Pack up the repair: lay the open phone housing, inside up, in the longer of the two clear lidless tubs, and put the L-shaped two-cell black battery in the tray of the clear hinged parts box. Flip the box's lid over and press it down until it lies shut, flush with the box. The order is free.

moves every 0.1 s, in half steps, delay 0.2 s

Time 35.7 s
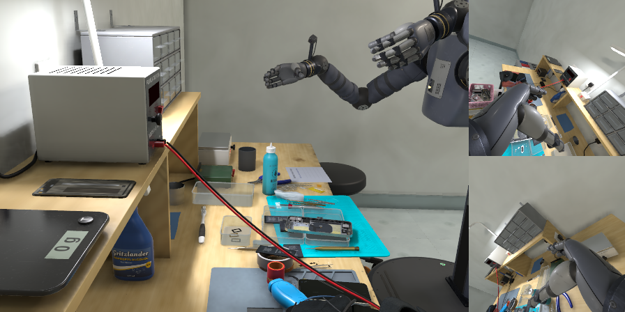C518 R545555646480515403402505521096t515488623i521606624m504606625r487607622l472604602e635589728 L582522521411541521520493598096t515512623i521394624m504394625r487393622l472396602e668547483

hold
R500504500 L500504500
R500516500e500518500 L500516500e500518500
R500534500e500534500 L500534500e500534500
R500546500e503544501 L500546500e500546500
R500550500e504544499 L500550500e501550502
R500544500e503542501 L500544500e500546500
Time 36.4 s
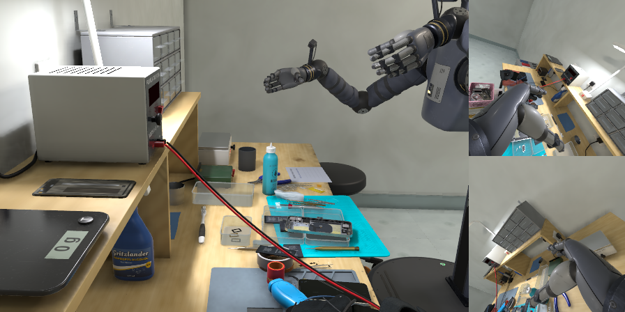C518 R545560646480515403402506521096t515488623i521606624m504606625r487607622l472604602e635592728 L582527521411541521520493598096t515512623i521394624m504394625r487393622l472396602e668551483

R500538500e500540500 L500540500e500540500
R500538500e500540500 L500538500e500538500
R500538500e500540500 L500538500e500538500
R500538500e498538501 L500536500e500536500
R500528500e496536501 L500530500e499528498
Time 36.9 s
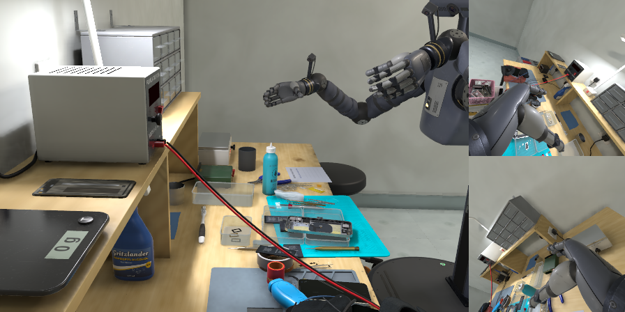C518 R545572646480515403402506521096t515488623i521606624m504606625r487607622l472604602e635604728 L582538521411541521520493598096t515512623i521394624m504394625r487393622l472396602e668563483

R500514500e496522501
hold
L503500501
hold
hold
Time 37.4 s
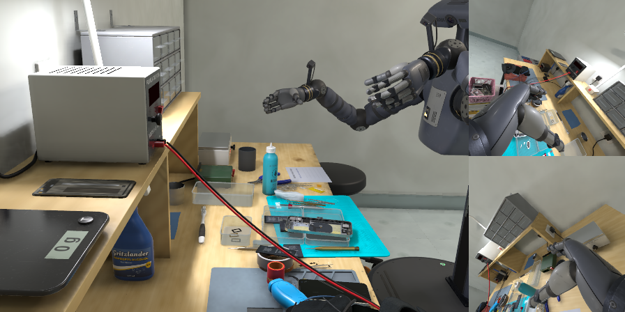C518 R545577646480514403402505521096t515488623i521606624m504606625r487607622l472604602e635611728 L582544521411541521520493598096t515512623i521394624m504394625r487393622l472396602e668569482

hold
hold
Li501500500m501500500r500516501l500505502
Li502500500r500543492l502529507
Li502500500m502500500r502562465l506558491
Lr503547448l507558463
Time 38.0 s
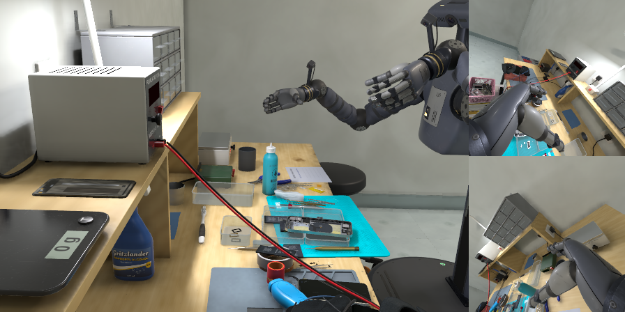C518 R545578646480515403402506521096t515488623i521606624m504606625r487607622l472604602e635611728 L582544521411541521520494598096t515512623i522395624m504394625r487403623l472400604e668569483

Ll505532455
Ll501507470
Ll500499487
Lt500498501i500504501m500502500r500500495
L494508499498500497500t500495501i500508501m500505500l500500497
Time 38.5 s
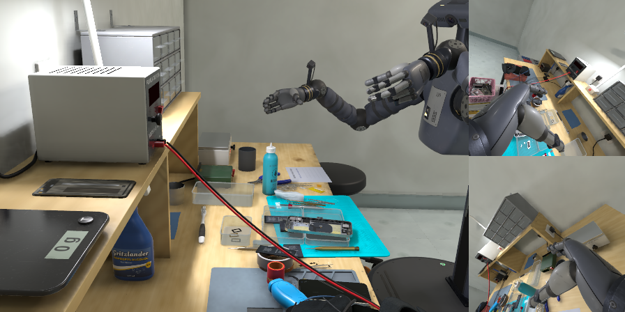C518 R545578646480515403402506521096t515488623i521606624m504606625r487607622l472604602e635611728 L582544521411541521520493598096t515512623i523394624m506394625r490460570l479461564e668569483

L486522497497500492500t500496501
L472542494496500486500t500495501m500505500
L460560490491500479500t500495501m500501500
L451578487488498474500t500490502i500503501m500504501r500499499l500499498
L442592485486498468500t500499500i501500500m500501500r500499500l501500500
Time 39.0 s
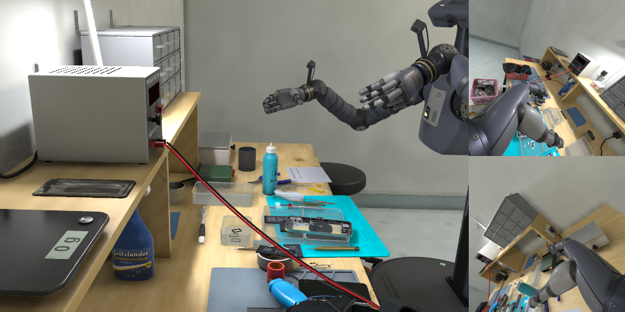C518 R545578646480515403402505521096t515488623i521606624m504606625r487607622l472604602e635611728 L578551520415548520520495598091t515507624i523403625m506400625r490460566l478461560e668568482

L437598484485498467500t500496501i500503501m500504500r500500499l501500499
L435600485485498467500t500492501i500504501m500505500r500500497l500500497e459402515
L435600485487500465500t500502499i500498500m501500500r500500501l500500501e439400528
L435600485486500464500m500498500l500500501e419406541
L435598485485498467500
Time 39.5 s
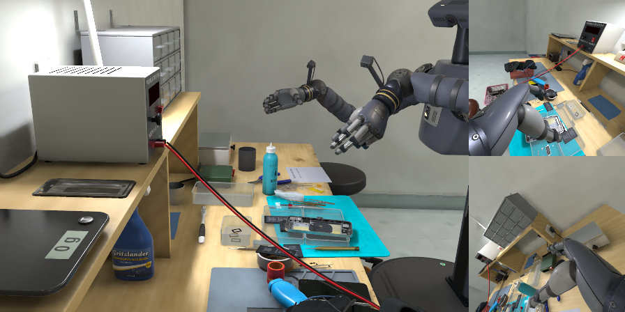C518 R545578646480515403402505521096t515488623i521606624m504606625r487607622l472604602e635611728 L562578515433573511518502598077t515497626i523406627m506405626r490460564l479461557e662550484

L435600488485498467500
L440590489489500469500
L450576489490500473500t500501500
L464556492492500481500
L476536496494500487500
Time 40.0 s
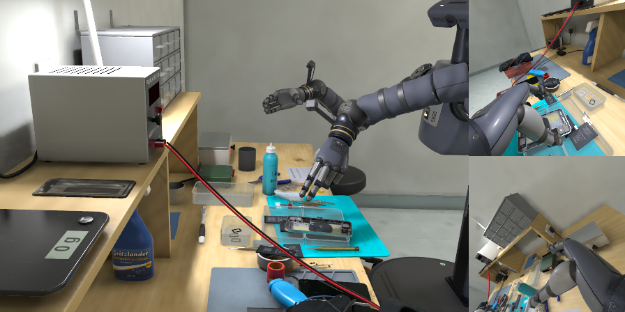C518 R544578646480515403402506521096t515488623i521606624m504606625r487607622l472604602e635611728 L546605511459591500519509598087t515504624i524402626m506402626r490460566l479461559e637532498

L487516499
L496504501
L500500500
hold
hold
L501498497
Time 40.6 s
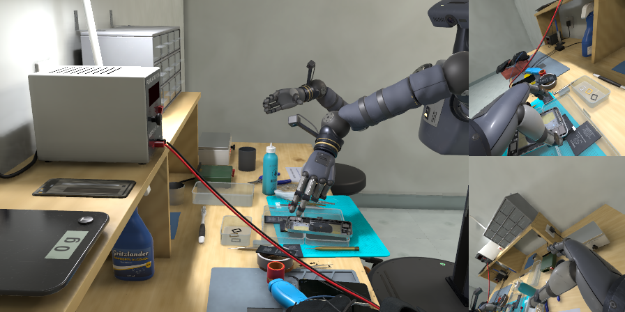C518 R545578646480515403402506521096t515488623i521606624m504606625r487607622l472604602e635611728 L542612510466594496520511597088t515505624i524402626m506402626r490460566l479461559e627533504

L502492492500498500500
L504484481498496501500
L508476471498496504500
L508468461497496507500
L514460452497494507500
L519456445497494507500
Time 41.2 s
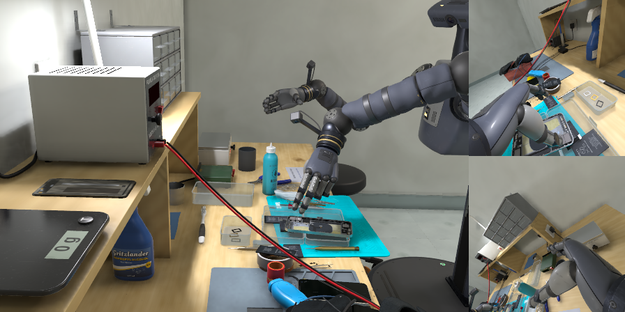C518 R544578646480515403402506521096t515488623i521606624m504606625r487607622l472604602e635611728 L543608505465593494517512598088t515505624i524402626m506402626r490460566l479461559e629532502

L523454440497492507500e547498474
L528454436497492507500e550500474
L532454436500492507500e558506472
L537460435500490507500
L539466439500490507500
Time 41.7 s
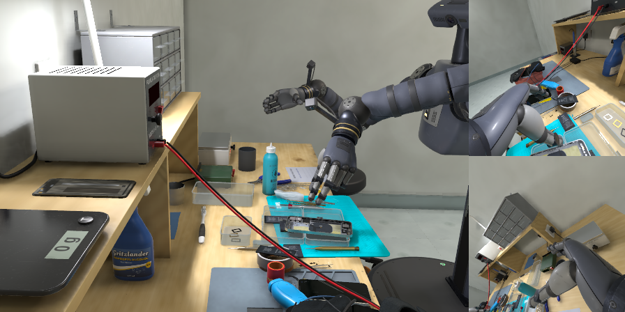C518 R544578646480515403402506521096t515488623i521606624m504606625r487607622l472604602e635611728 L548596489459591490510515598088t515505624i524402626m506402626r490460566l479461559e642532495

L538474444503492508500
L537482450504494507500e558544472
L539494453506496506500e555556474
L538512456506496501500e544574476
L535534463507496496500e533590481
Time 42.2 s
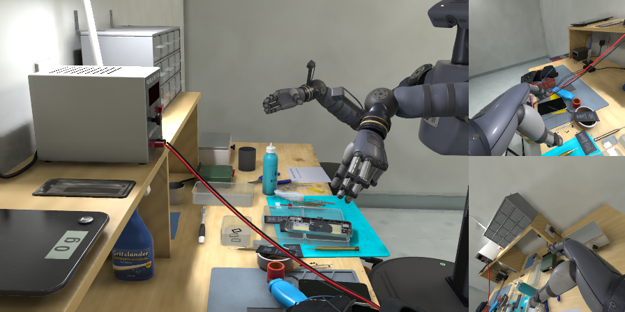C518 R545578646480515403402506521096t515488623i521606624m504606625r487607622l472604602e635611728 L559588473454588490502512599088t515505624i524402626m506402626r490460566l479461559e659541487

L527554473507498493500
L515566490508502490500e499612498
L500572512508506487500e482600509
L486566533507510486500e469600518
L469558556508516487500e449598528
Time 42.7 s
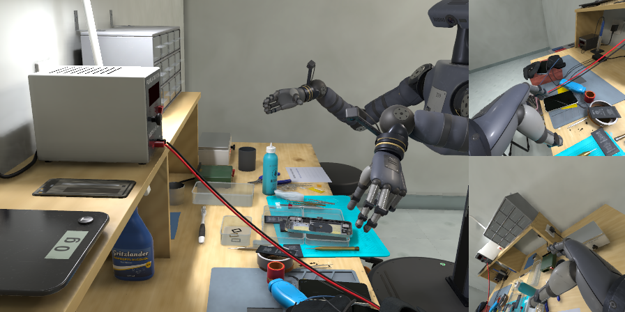C518 R545578646480515403402506521096t515488623i521606624m504606625r487607622l472604602e635611728 L566599466458591496501505600088t515505624i524402626m506402626r490460566l479461559e666568483

L456546572507520488500e439584535
L448532584505522490500e430574543
L443518592503524491500e426562548
R501500502 L444504596503524493500e423546550
L447490592498520497500e429532549
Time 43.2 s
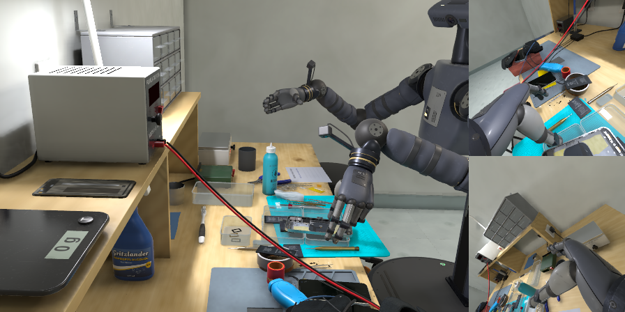C518 R545578646480515403402506521096t515488623i521606624m504606625r487607622l472604602e635611728 L557613482470595508517498599088t515505624i524402626m506402626r490460566l479461559e652592491

L456478579494512499500
L467470562492502503500
L478466543489494505500e459492522
L487466528488488508500e470486512
L494468516489486509500e478486507
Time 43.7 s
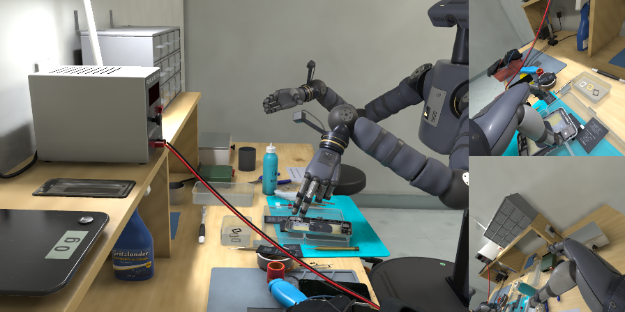C518 R545578646480515403402506521096t515488623i521606624m504606625r487607622l472604602e635611728 L543609506473596507530501595088t515505624i524402626m506402626r490460566l479461559e634600503

L497474509491488508500e485488503
L498484504494492506500e491492501
L500492500e497494499
hold
hold
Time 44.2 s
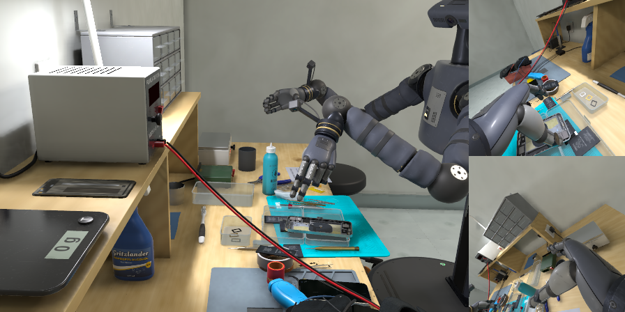C518 R545578646480515403402506521096t515488623i521606624m504606625r487607622l472604602e635611728 L542602509467594496520511597088t515505624i524402626m506402626r490460566l479461559e628596505

hold
L500510500501498497500
L500520500503498493500
L498534501505500490500
L497546499506500487500
L497552499505500485500
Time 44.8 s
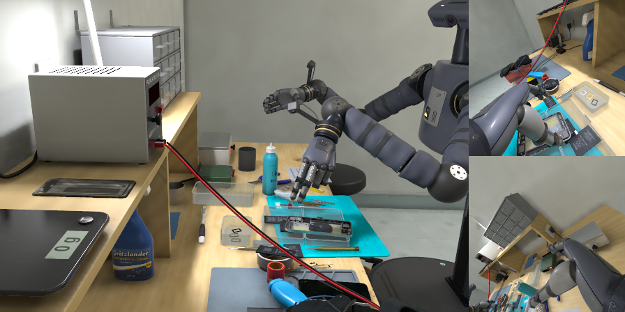C518 R545578646480515403402506521096t515488623i521606624m504606625r487607622l472604602e635611728 L542604509469595497519509598088t515505624i524402626m506402626r490460566l479461559e628597505

L497552499505500485500
L499548498506500487500
L500542500505500492500
L500532500502500496500
L500524500
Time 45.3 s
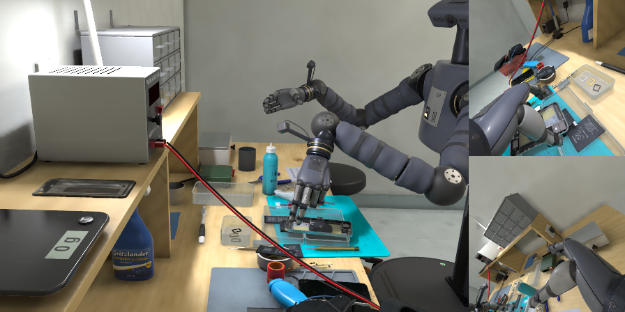C518 R545578646480515403402506521096t515488623i521606624m504606625r487607622l472604602e635611728 L542618509482598502520502598088t515505624i524402626m506402626r490460566l479461559e627600508

L500518500
L500512500
hold
hold
hold
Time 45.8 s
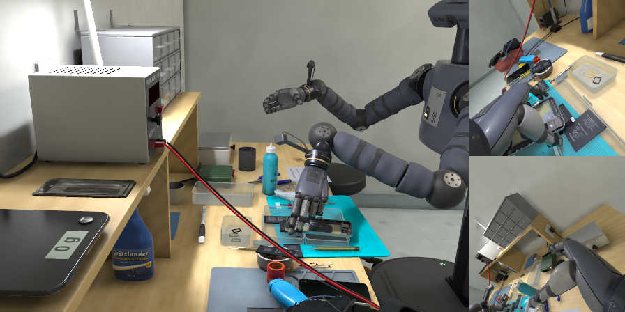C518 R545578646480515403402506521096t515488623i521606624m504606625r487607622l472604602e635611728 L542624509484599503520500598088t515505624i524402626m506402626r490460566l479461559e628602509

Lt500491500i500507500m500508500
L500500500t500488500i500510500m500511500
Lt500489500i500510500m500511500
Lt500499500i500497500m500500499
Lt500487500i500501500m500504499r500500498l500500499
Lt501474500i499508501m500510499r500500497l500500497
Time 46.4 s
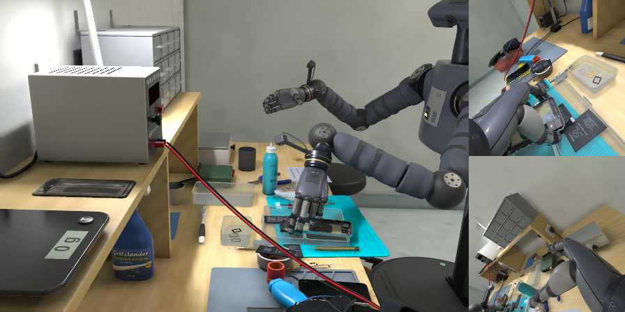C518 R545578646480515403402506521096t515488623i521606624m504606625r487607622l472604602e635611728 L542625509484599503520500598074t515499624i524410626m506409626r490460566l479461559e628602509

Lt501467497i499515500m500517498l501500497
Lr500500497
Lt501469496i499517500m500520498r500500497l501499498
Lm500519498l500500498
Lt502468496r500500497l500500498
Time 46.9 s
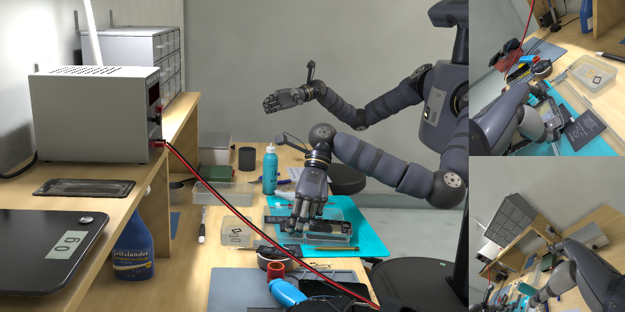C518 R545578646480515403402506521096t515488623i521606624m504606625r487607622l472604602e635611728 L542625509484599503520500598072t515495625i524408626m506408625r490460562l479461556e628602509

Ll500500498
Lr500500497l500499498
L500496500
L500490500
L498478501r499499498l500499499
L495468503
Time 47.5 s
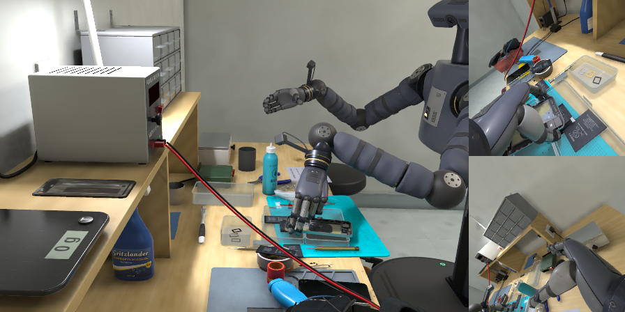C518 R545578646480515403402506521096t515488623i521606624m504606625r487607622l472604602e635611728 L541624509484599503520500598072t515495625i524409626m506409625r491460558l479460553e628602509

L488458510499498503500
L475448516500498507500r500498499l500499499e470478512
L460444526501498509500e459474522
L447448537500496512500
L435456547500494514500
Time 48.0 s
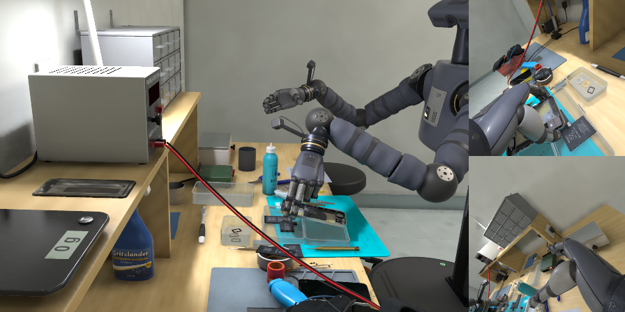C518 R545578646480515403402506521096t515488623i521606624m504606625r487607622l472604602e635611728 L537613512480598503519501598072t515495625i524409626m506409625r490458556l478458551e623599510

L426464555499494517500
L422468560500496519500
L421472561500496519500
L422478563500494519500
L426482565500494519500
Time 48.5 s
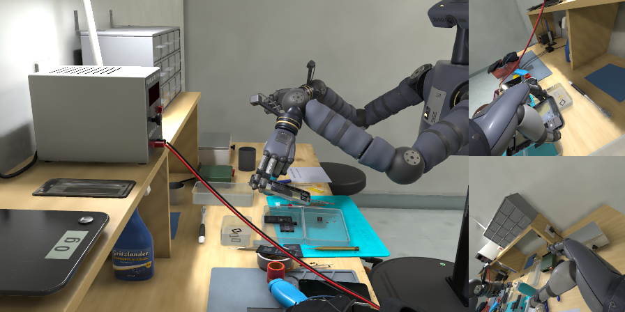C518 R545578646480515403402506521096t515488623i521606624m504606625r487607622l472604602e635611728 L517602526466594502514503599072t516495625i524409626m506409625r490457556l478458551e608593525

L434488567499496517500
L442494569500496514500
L448500570500496512500
L450502570499498510500
L457502566501498509500
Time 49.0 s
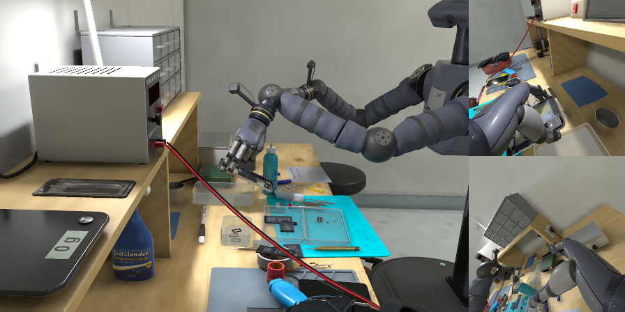C518 R545578646480515403402506521096t515488623i521606624m504606625r487607622l472604602e635611728 L498599544452588501509504600072t516495625i524409626m506409625r490457556l478458551e597585545

L464502559500498507500
L473502544499498506500
L481502529501500504500
L489500517
hold
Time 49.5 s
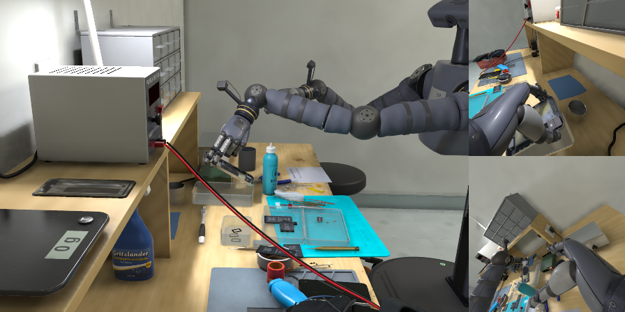C518 R545578646480515403402506521096t515488623i521606624m504606625r487607622l472604602e635611728 L488600560447585499507505600072t515495625i524409626m506409625r490457556l478458551e593575564

hold
hold
L500500500
hold
hold
L500506500
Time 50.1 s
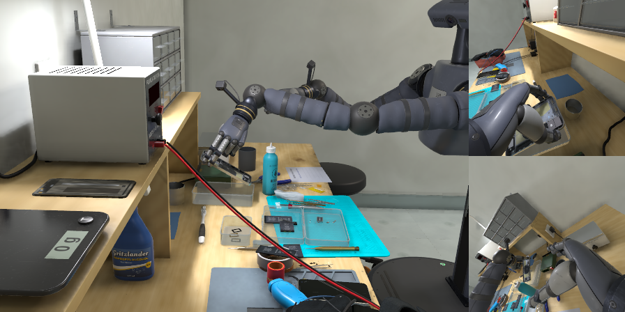C518 R545578646480515403402506521096t515488623i521606624m504606625r487607622l472604602e635611728 L487600561446584500507504600072t515495625i524409626m506409625r490457556l478458551e592573567

L500516500
L500528500497500499500
L500536500t500468496i500515500
L501540502
L501540502
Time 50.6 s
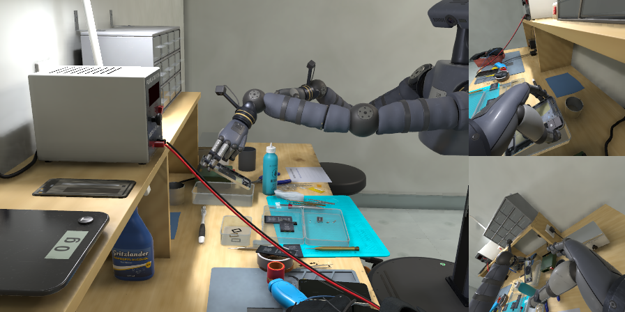C518 R545578646480515403402506521096t515488623i521606624m504606625r487607622l472604602e635611728 L486604561446584499507506600072t515495625i524409626m506409625r490457556l478458551e592574568

L502534499
L502526499
L497520499501500502500
L497516502499500503500t503468496m499518498
L498510501499500503500
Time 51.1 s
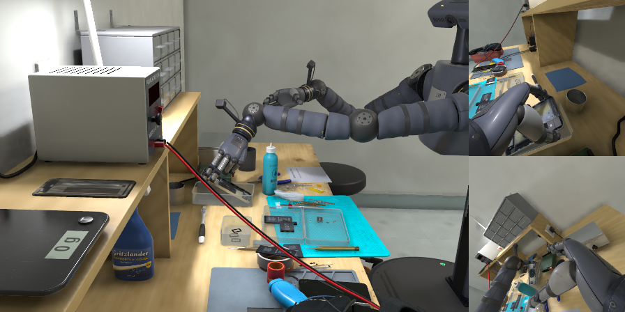C518 R545578646480515403402506521096t515488623i521606624m504606625r487607622l472604602e635611728 L486614561446584499507506600072t514496625i525409626m507408625r490457556l478458551e593578569

L499508498
L499504498
hold
hold
hold
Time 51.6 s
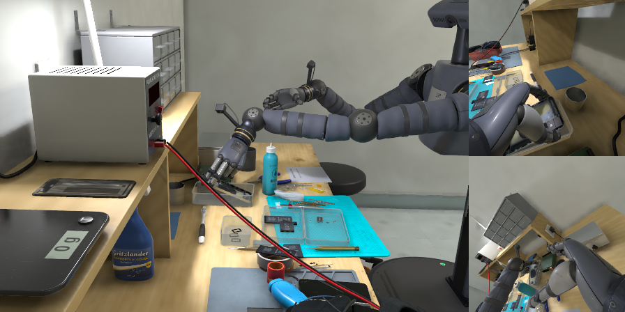C518 R545578646480515403402506521096t515488623i521606624m504606625r487607622l472604602e635611728 L486616561445583499507506600072t515496625i525409626m506409625r490457556l478458551e593579570

Lt502475498i499511500m500514498
Lt500492500i500504500m500505500
Lt500501500i500499500m500499500
Lt500502500i500498500m500498500
Lt500502500i500496500m500497500
Lt500503500i500496500m500496500
Lt500508500i500494500m500494500r500500503l500502504
Lt500506500i499497500m500496500r500501504l500501503
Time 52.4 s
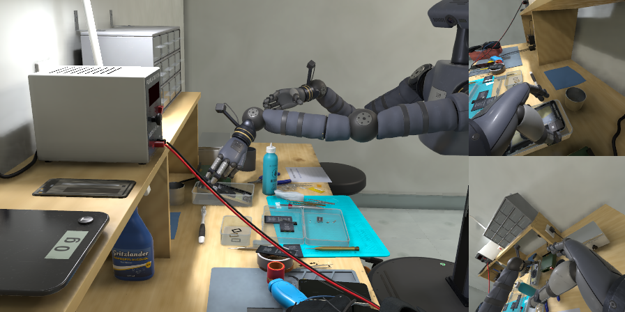C518 R545578646480515403402506521096t515488623i521606624m504606625r487607622l472604602e635611728 L486616561445583499507506600078t515499624i524406626m506406625r490457556l478458551e593579570

Li499498500r500502507l501502505
Lr500501504l500500503
Lr500499503l500500503
L502488499r500500502l500500502
L505476497r500500502
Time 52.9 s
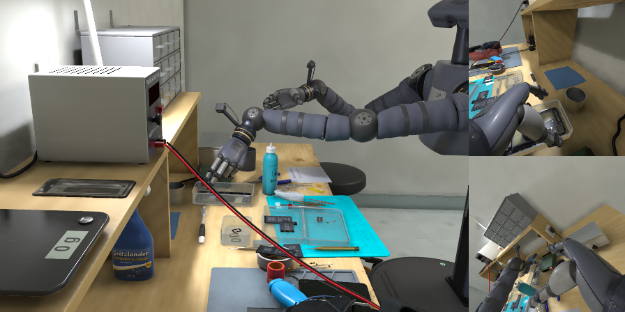C518 R545578646480515403402506521096t515488623i521606624m504606625r487607622l472604602e635611728 L486616561445583499507506600090t515506624i524401626m506401625r490459562l478460556e593579570

L507460496
L508450495501500502500r500501501l501500501e499498469
L508452497r500501501
L506468498r500501501
L502484499l500501501
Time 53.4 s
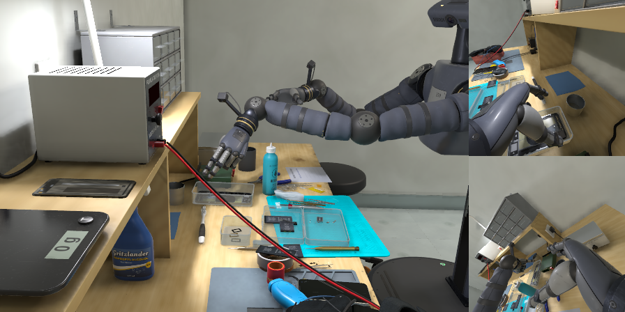C518 R545578646480515403402506521096t515488623i521606624m504606625r487607622l472604602e635611728 L487607560444583499507506600090t515506624i524401626m506401625r490459565l479460558e593579565

Lr500500501
hold
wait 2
Li499499500m500506499
Lt500503499i496497499m499528493
Lt500505499i494495498m499549472
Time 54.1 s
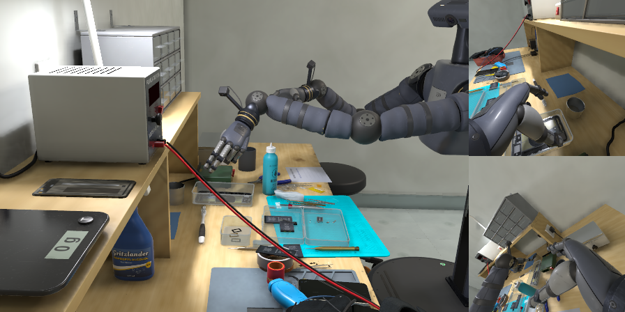C518 R545578646480515403402506521096t515488623i521606624m504606625r487607622l472604602e635611728 L488604560444583499507505600090t515506624i524401626m506401625r490460566l478461559e593578563

Lt500506499i493495498m500545457
Lm501525460
Lm501507480
Lm501502493
Lm500500496
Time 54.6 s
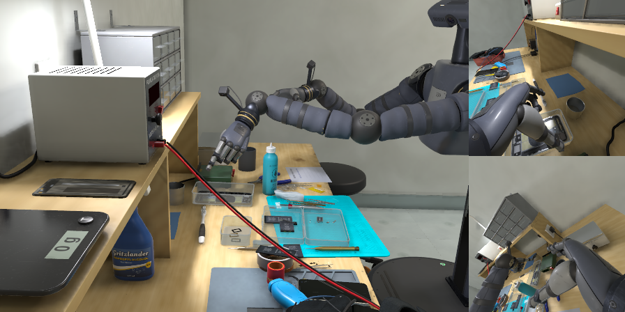C518 R545578646480515403402506521096t515488623i521606624m504606625r487607622l472604602e635611728 L488604560444583499507505600072t515512623i516395623m506456580r490460566l478461559e593578563

L502500499t500499500i500504501
L507500493499500498500t500490501i500516500
L514500481t500487501i500518496
L526498464499500496500t500487499i500515491
L539498446500498493500t500488493i501512484
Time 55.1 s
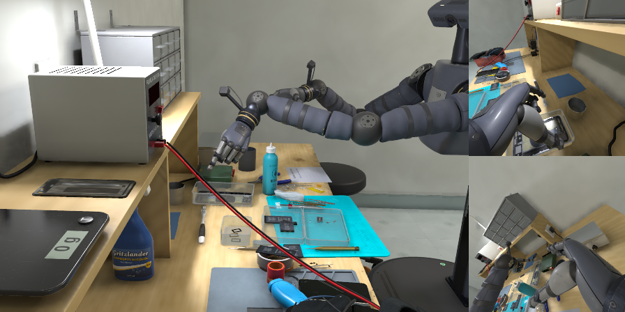C518 R545578646480515403402506521096t515488623i521606624m504606625r487607622l472604602e635611728 L489604559445583499507506600060t515506624i515406624m506456575r490460566l478461559e593579563

L552502433501498490500t500487486i500504492
L561504425501498487500t500489485i500503493
L568514425498498487500t500493497i500504497m500500499r500500499e534534416
L572526431498498487500t500503503i500501499m501500500r499500500
L575540439501498487500t500500498i500499500r499500500
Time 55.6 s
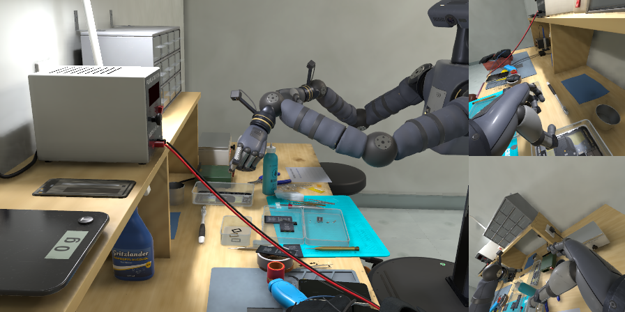C518 R545578646480515403402506521096t515488623i521606624m504606625r487607622l472604602e635611728 L502604542452588498506505600032t516486610i516421609m506456574r490460566l479461559e598589545

L578550447501498487500t500499494i500499500
L571550456500498488500i500500499
L561546462499498491500m499500500r501500500
L546536472500498493500
L531522482
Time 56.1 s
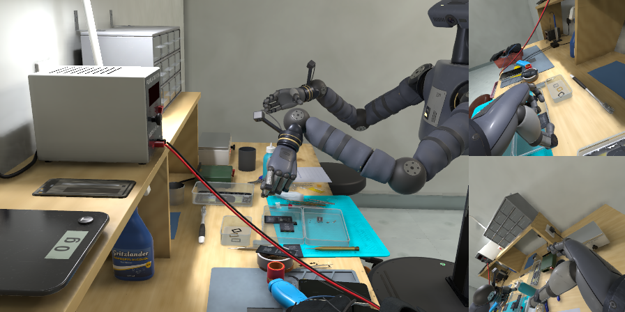C518 R545578646480515403402506521096t515488623i521606624m504606625r487607622l472604602e635611728 L523616528461592497505505600031t516484608i516422608m507456574r489460566l478461559e611600526

L516512492
L506504498499500498500
L500500500
hold
hold
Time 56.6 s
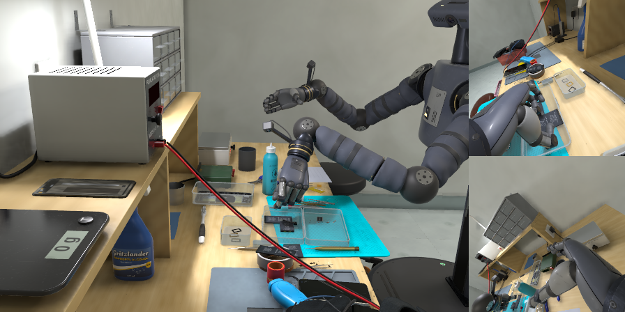C518 R545578646480515403402506521096t515488623i521606624m504606625r487607622l472604602e635611728 L529620524464593497504505600030t515484607i516422608m506456574r490460566l478461559e617604521

L500506500503498493500
L499514498505498485500
L497524499505498478500
L497534499505498475500
L500534500504498481500
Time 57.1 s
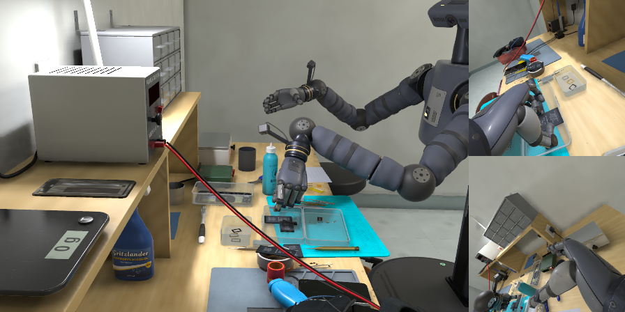C518 R545578646480515403402506521096t515488623i521606624m504606625r487607622l472604602e635611728 L529623524471596498503503600030t515484607i516422608m506456574r490460566l478461559e616603523

L502530499502500489500
L500522500e502500499
L500516500
L500512500
hold
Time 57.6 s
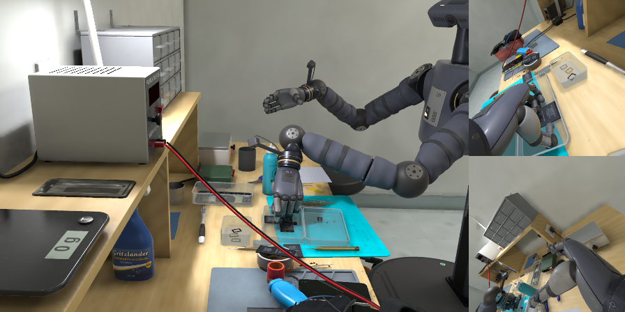C518 R545577646480515403402505521096t515488623i521606624m504606625r487607622l472604602e635611728 L529631524483599501503500600030t516484607i516422608m506456574r490460566l478461559e613602526

hold
Lt501501500
Lt501500500i500501500
Lt501496500i501505500
hold
Lt501495500i501505500
Li500505500
L500500500t500497500i500505500
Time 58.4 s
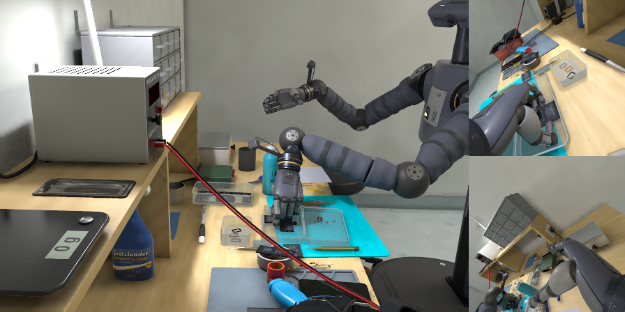C518 R545578646480515403402506521096t515488623i521606624m504606625r487607622l472604602e635611728 L529632524483599501503500600027t516482607i516425608m506456574r490460566l478461559e613603526

Lt500502500i500501500
Lt500500499i501502499m500500499r500500499l500500499
Lt500498498i501503498m501500497r500500497l501500497
Lt500497499
Lt500495499i500505499m500500497r500500497l501499497
Lm500500497r500500497l500500498
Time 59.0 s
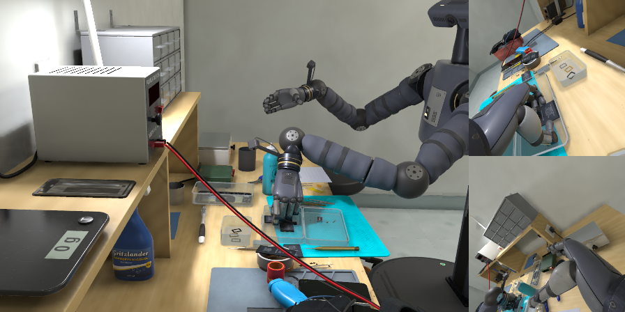C518 R545578646480515403402506521096t515488623i521606624m504606625r487607622l472604602e635611728 L529632524483599501503500600022t517480606i517429607m506456573r490460565l479461558e613603526

Lm500500497l500500498
Lm500500497r500500497l500500498
L500496500
L502488499m500500497r499500497l501499498
L505474497
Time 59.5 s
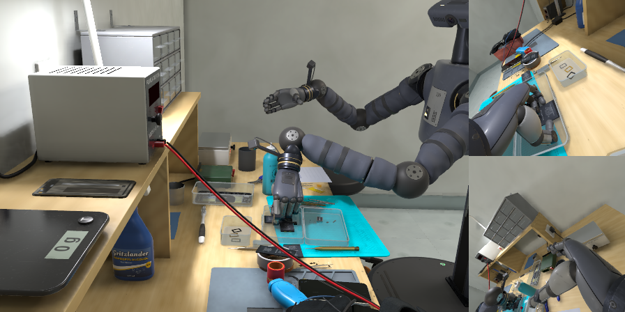C518 R545578646480515403402506521096t515488623i521606624m504606625r487607622l472604602e635611728 L529632524483599501503500600022t517479607i517429608m506456568r491460560l479461554e613603526

L513462494i501506498m500500497r500499498l500499498
L527462487
L544468476
L560482468500504500500m500499498r499499499l500499499
L571494463500506500500
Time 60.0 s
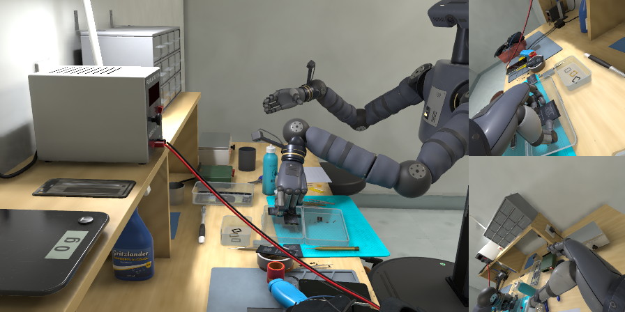C518 R545578646480514403402506521096t515488623i521606624m504606625r487607622l472604602e635611728 L532625523483599501503500600022t517479607i517429608m506456564r490459557l479459552e614601523

L573502462500506500500e567508437
L570506464500506500500r500498499
L554506472501506497500
L536504482501504497500
L518502491
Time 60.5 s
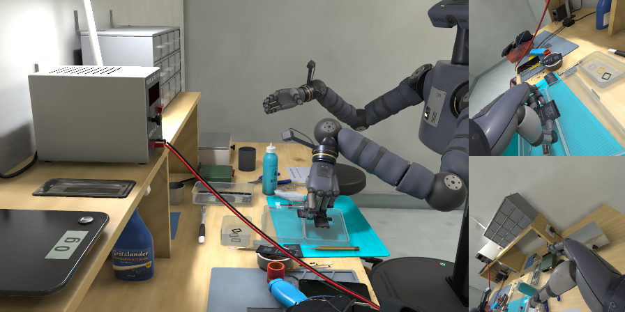C518 R545578646480515403402506521096t515488623i521606624m504606625r487607622l472604602e635611728 L550623513482598501508500600022t517479607i517429608m506455562r490458556l478458551e630604508

hold
L500500500
L500500500
hold
L500508500
L501518502500502500500
